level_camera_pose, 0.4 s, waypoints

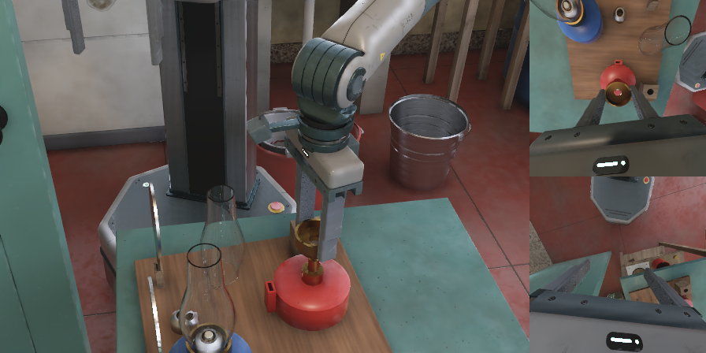R -238 569 1041, 0 100 0, 97 0 -24, 128. L 81 672 707, 0 100 0, -40 0 92, 57. Camera 1604, 1 63 78, 100 -2 0
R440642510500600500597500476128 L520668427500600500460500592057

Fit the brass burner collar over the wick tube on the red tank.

R441642510500600500597500476128 L520674427500600500460500592047
